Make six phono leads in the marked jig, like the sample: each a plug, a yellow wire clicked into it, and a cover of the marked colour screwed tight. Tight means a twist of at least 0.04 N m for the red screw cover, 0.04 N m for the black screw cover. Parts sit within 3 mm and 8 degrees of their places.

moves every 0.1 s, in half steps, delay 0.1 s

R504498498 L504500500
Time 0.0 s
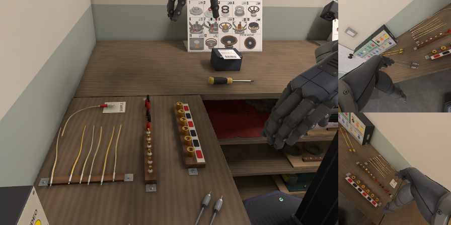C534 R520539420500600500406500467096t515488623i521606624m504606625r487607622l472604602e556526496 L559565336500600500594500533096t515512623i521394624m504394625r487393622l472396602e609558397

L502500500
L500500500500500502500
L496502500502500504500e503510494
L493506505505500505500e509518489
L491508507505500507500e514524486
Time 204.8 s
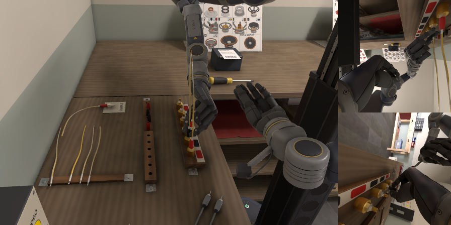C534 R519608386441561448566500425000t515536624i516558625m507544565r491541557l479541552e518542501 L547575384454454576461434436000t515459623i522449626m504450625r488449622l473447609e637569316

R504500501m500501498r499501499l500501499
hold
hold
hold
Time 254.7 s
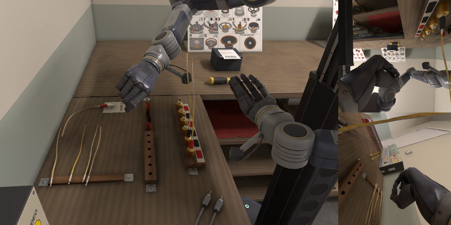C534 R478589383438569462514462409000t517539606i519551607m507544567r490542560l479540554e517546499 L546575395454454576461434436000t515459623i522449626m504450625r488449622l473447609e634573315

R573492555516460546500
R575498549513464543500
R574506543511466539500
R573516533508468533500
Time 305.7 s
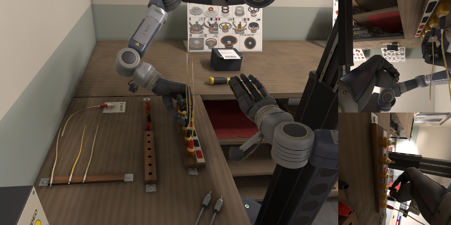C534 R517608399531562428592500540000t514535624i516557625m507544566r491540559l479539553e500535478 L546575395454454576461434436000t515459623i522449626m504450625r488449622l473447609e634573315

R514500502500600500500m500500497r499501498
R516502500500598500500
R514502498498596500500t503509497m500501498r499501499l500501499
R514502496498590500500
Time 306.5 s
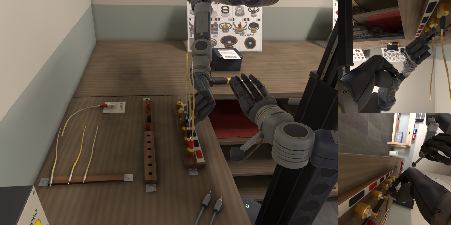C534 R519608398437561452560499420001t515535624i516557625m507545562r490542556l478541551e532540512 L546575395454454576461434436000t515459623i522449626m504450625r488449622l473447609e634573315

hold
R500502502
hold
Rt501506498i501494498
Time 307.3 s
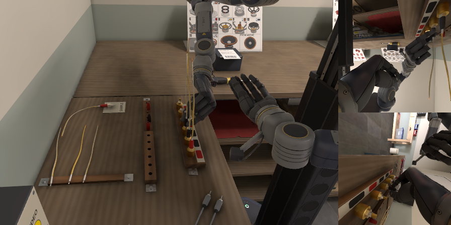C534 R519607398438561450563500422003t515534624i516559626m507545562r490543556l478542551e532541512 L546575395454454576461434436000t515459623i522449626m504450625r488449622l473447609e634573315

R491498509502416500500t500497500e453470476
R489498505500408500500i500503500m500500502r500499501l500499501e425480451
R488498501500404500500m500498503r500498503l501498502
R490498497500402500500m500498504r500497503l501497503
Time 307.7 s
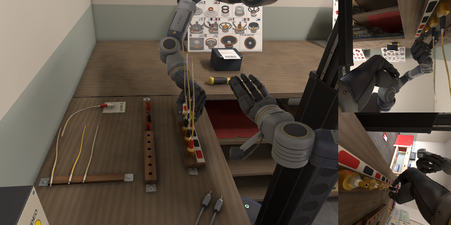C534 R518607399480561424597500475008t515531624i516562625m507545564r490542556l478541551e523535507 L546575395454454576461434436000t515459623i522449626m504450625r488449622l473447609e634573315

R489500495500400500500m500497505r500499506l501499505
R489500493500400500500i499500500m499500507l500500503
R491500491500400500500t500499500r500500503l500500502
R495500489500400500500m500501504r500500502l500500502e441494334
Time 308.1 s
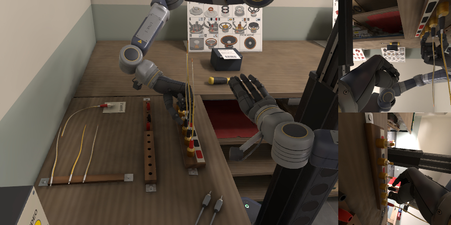C534 R517607399538561430588500548007t515531624i515563626m506542571r490541562l478539556e503535483 L546575395454454576461434436000t515459623i522449626m504450625r488449622l473447609e634573315

R496500486500400502500r500500502e460486328
R496500486500400502500m500500502r500500502l501500502e483490335
R501500490502426502500r500500502l501500502
R503500496502466502500
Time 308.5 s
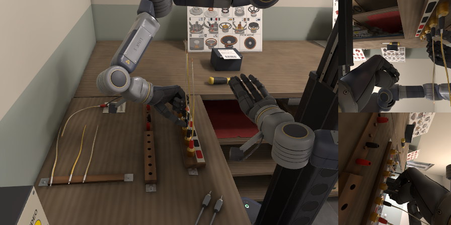C534 R516607398574561473533501594008t515530624i515563626m506543574r490540565l479539558e494533448 L546575395454454576461434436000t515459623i522449626m504450625r488449622l473447609e634573315

Rl500500501
R502502504
hold
hold
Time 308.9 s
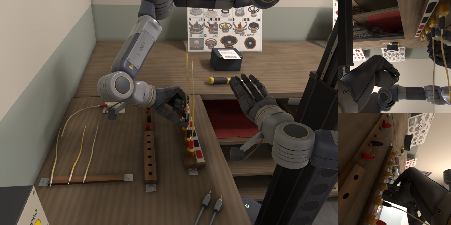C534 R517607398576562480526500597008t515530624i515563626m506543574r490541566l479539559e494533441 L546575395454454576461434436000t515459623i522449626m504450625r488449622l473447609e634573315

Rt500504500i501494500
R502500500
Ri501494500
R502500502498508498500t500504500i501494500
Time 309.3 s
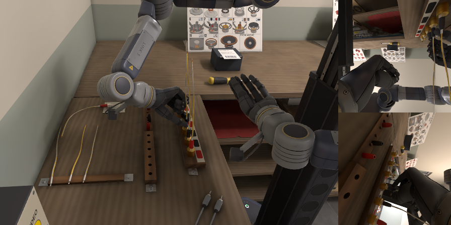C534 R517607398576562480526500597003t515533624i516559626m506543574r490541566l479539559e494533441 L546575395454454576461434436000t515459623i522449626m504450625r488449622l473447609e634573315

R503502508498542498500t500499500i500498499
R508504513500580500500t501504499i501494498m500500499r500500499l500500499
R510502515500596500500t501508497i501490496m500500497r500500497l501500497
R512500513500598500500i501492497e536498657
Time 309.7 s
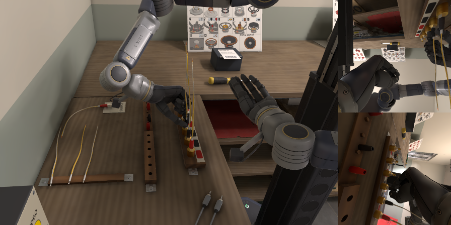C534 R517608398562562451562500578001t515533624i516556626m506543574r490541565l478539559e494534455 L546575395454454576461434436000t515459623i522449626m504450625r488449622l473447609e634573315

R513500508500600500500t501509497i501491497m500500497r500500497l501501497e553496651
R515498506500600500500m500500497r500500497
R515498504500600500500m500500497l500500498
R514500500498600500500m500500497r500500497l500500498
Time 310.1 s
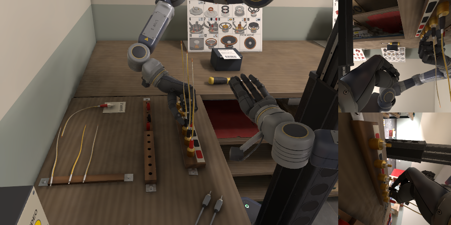C534 R518608399511562422599500515000t515534624i516556626m506543570r490541561l479540555e505533488 L546575395454454576461434436000t515459623i522449626m504450625r488449622l473447609e634573315

R516500498498600500500
R516500496500598500500t501508498m500500497r500501497l500501498
R511500493500590500500
R509500491500584500500m500500497r500501498l500501498
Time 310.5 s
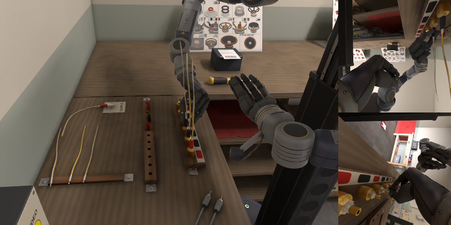C534 R518608398456561435583500444001t515534624i516556626m506544566r490541558l479540553e526536509 L546575395454454576461434436000t515459623i522449626m504450625r488449622l473447609e634573315

R507498495500562500500
R504498500500528500500
Rm500501498r499501499l500501499
R500500502
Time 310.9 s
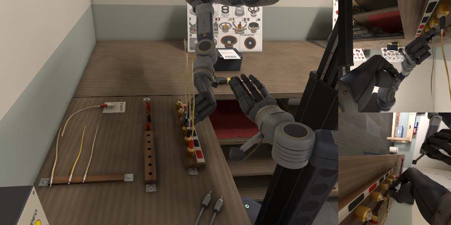C534 R519608398436562454557499418001t515534624i516556626m506544564r490542557l478541551e533542512 L546575395454454576461434436000t515459623i522449626m504450625r488449622l473447609e634573315

hold
Rt501506499i501493498r500501500
R500498502t500502499i500497499
R500496502500498502500t500499500i500501500r500499500
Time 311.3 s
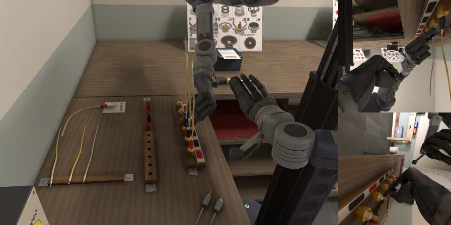C534 R519608398436562454558499418001t515535624i516557626m506545563r490543556l478542551e533542512 L546575395454454576461434436000t515459623i522449626m504450625r488449622l473447609e634573315

R498498502500472502500t500498500i500501500r500499500
R495498505500438500500t500496500i500502499
R493498507500420500500t500496500i500503500
R491498507500412500500t500498500
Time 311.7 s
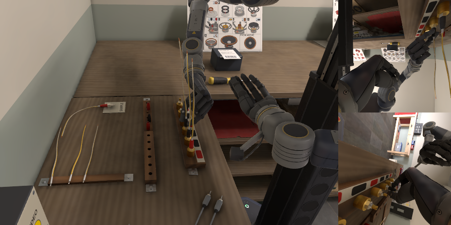C534 R518607398452561437580500439005t515531624i516559626m506545563r490542556l478542551e530537512 L546575395454454576461434436000t515459623i522449626m504450625r488449622l473447609e634573315

R489500505500406500500t500501500i499504500m500500502r500500502l500499501
R488500501500402500500t500501500m500499505l501498504
R490498497502400500500m500499504l500499503e397492384
R491498493502400500500m500497505r500499505l501499506e404494365
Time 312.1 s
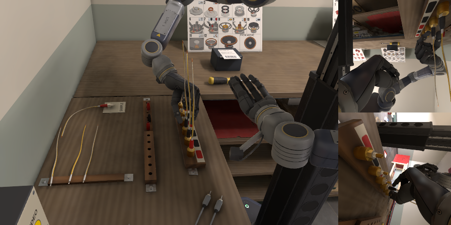C534 R517607399505561421600500507008t515531624i515563626m507544566r490542558l478540553e514535499 L546575395454454576461434436000t515459623i522449626m504450625r488449622l473447609e634573315

R491500491500400500500t500499500m500500506r500499503e421496353
R493502491500400500500l501499504
R495500489500400500500i500499500m500501504r500500502l500500502e456494330
R498500486500400502500e477490330
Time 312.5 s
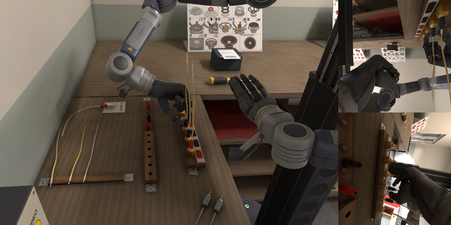C534 R516607398558561446568501573008t515530624i515564626m507543572r490541562l479539558e497534468 L546575395454454576461434436000t515459623i522449626m504450625r488449622l473447609e634573315

R500500488502416502500r500500502l500500501
R503500494502454500500r500500502
Rr500500502
Rr500500502
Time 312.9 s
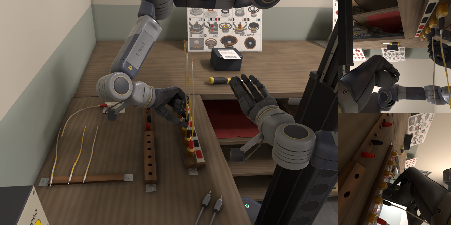C534 R517607397577561480526500597008t515530624i515563626m507543574r490541564l478539559e494533441 L546575395454453576461434436000t515459623i522449626m504450625r488449622l473447609e634573315

R500502504
hold
hold
R504500501500500502500t500504501i501494500
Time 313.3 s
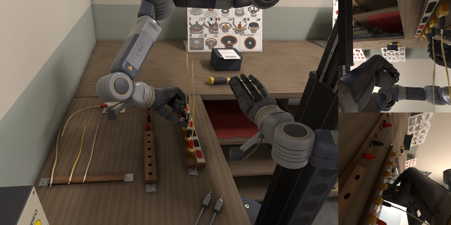C534 R516607398576561479526500597008t515530624i515563626m507543574r490541566l478539559e494533440 L546575395454454576461434436000t515459623i522449626m504450625r488449622l473447609e634573315

hold
Rt500505500i501494500
R500500502500508500500t500506500i501494500
R503502508500542500500t500503499i500497499
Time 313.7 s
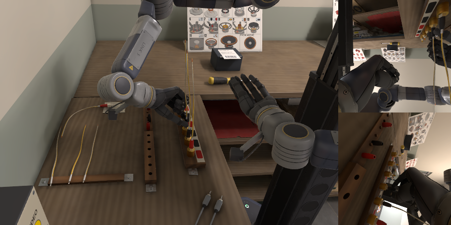C534 R517607398576562479527500596002t515534625i516558626m507543574r490541566l478539559e494533441 L546575395454454576461434436000t515459623i522449626m504450625r488449622l473447609e634573315

R508502513498578500500t501506498i501493497m500501499r500500499l501500499
R510502515498596500500t502509497i502490496m500500497r500500497l501500497e515498649
R512500513500600500500m500500497
R513500510500600500500t502510497i501491497m500500497r500500497l501500497
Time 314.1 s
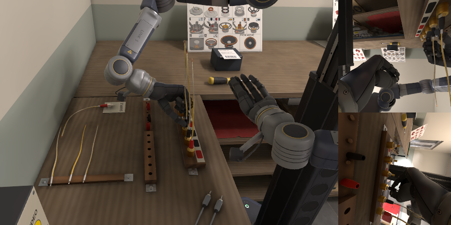C534 R517608398552562440575500566000t514535625i516557625m507543572r490541564l479539557e495533463 L546575395454454576461434436000t515459623i522449626m504450625r488449622l473447609e634573315

R515500506500600500500m500500497r500500497
R514500502500600500500t503510497m500500497l500500498
R514500500498600500500m500500497r500500497l500500498
R514500498498598500500
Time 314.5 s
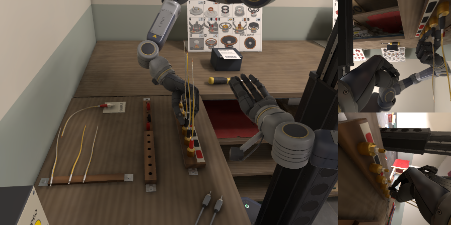C534 R518608398496562421600501496000t514535624i516557626m507544568r490540561l479539555e510533495 L546575395454454576461434436000t515459623i522449626m504450625r488449622l473447609e634573315

R514500496500596500500m500500497r500501497l500501498
R513502494500590500500
R511500493498586500500
R507500495500566500500m500501498r499501498l500501499
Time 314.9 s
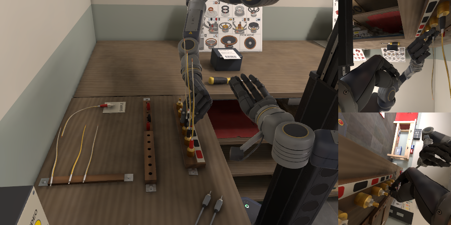C534 R518608398446561442573500432000t514535624i516557626m507544565r490541558l479540552e528536511 L546575395454454576461434436000t515459623i522449626m504450625r488449622l473447609e634574315

R504500500500530500500
R502500500500506500500t502508498i501491497r500501499l500501499
Rt502509498r500501500
Rt502507498i501492497
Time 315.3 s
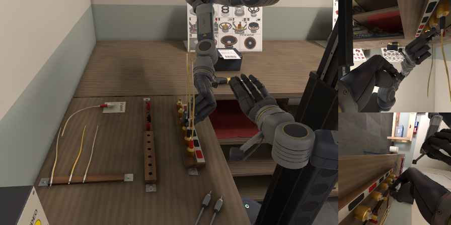C534 R519608398435561455557500418001t515535624i516557626m507545563r490542556l478542551e533543512 L546575395454454576461434436000t515459623i522449626m504450625r488449622l473447609e634573315

Rt502506498i501494498
Rt501502499i501497499
R502498502500498500500t500499500i500501500
R499498504500472500500t500498500i500502500
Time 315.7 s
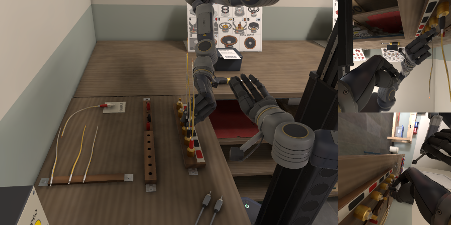C534 R519608398435561454557500418002t515535624i516558626m507545563r490543556l478542551e533543512 L546575395454454576461434436000t515459623i522449626m504450625r488449622l473447609e634573315

R495498507500438500500t500497500i499502500
R493498507500418500500t500496500i499504500
R491498505500410500500i499504500m500500502r500498503l501498502
R488498503500406500500m500499507r500499504l501498503e413480434
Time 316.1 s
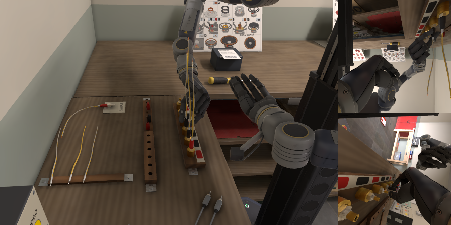C534 R518608399463561430589500454007t514531624i515561626m507545563r490542557l478542551e527535510 L546575395454454576461434436000t515459623i522449626m504450625r488449622l473447609e634573315

R488498501500404500500m499500505r500499503l500498505
R490498497500402500500m499500503r500499506l500499504
R491500493500400500500m500500502
R491500491502400502500m500500502r500500504l501500502
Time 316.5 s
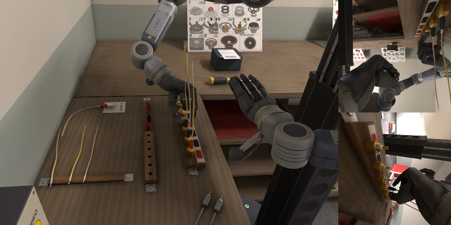C534 R517607399519561423597500525009t514530624i515564626m506544569r490540563l478539557e508533492 L546575395454454576461434436000t515459623i522449626m504450625r488449622l473447609e634573315

R493500489502400502500m500500502r500500502l501500502
R495502489500400500500m500500502e459496334
R499502488500400500500m500500502l500500501e479488333
R500500488502416502500m500500502l500500501
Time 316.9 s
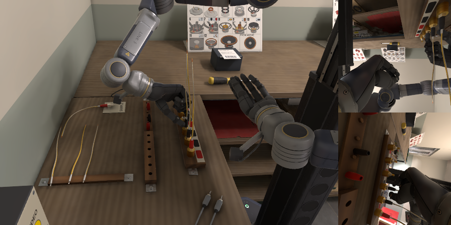C534 R516607398567561457554501584009t514530624i515564626m506544571r490540566l479539559e495533458 L546575395454454576461434436000t515459623i522449626m504450625r488449622l473447609e634573315

R501500494502454502500m500500502
R502502502500486500500m500500502
R503502506
hold
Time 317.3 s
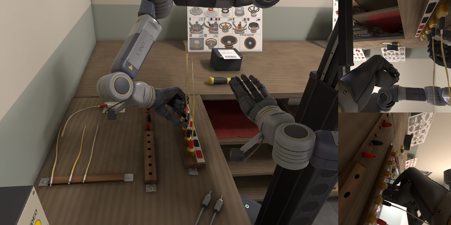C534 R517607398576561479526500597009t514530624i515564626m507544574r490540566l479539559e494532440 L546575395454454576461434436000t515459623i522449626m504450625r488449622l473447609e634573315

hold
hold
Rt501505500i501493500
R502500500500500502500
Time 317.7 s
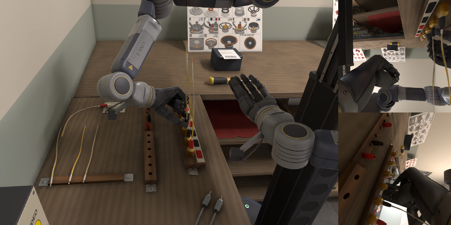C534 R517607398576561479526500596009t514530624i515564626m507544574r490540566l479539559e494532440 L546575395454454576461434436000t515459623i522449626m504450625r488449622l473447609e634573315

Rt500505500i501493500
R502500504500506500500t500505500i501493500
R505502507500542500500t500503499i500495498
R507502511500580500500t501507498i501492497m500500498r500500498l500501499
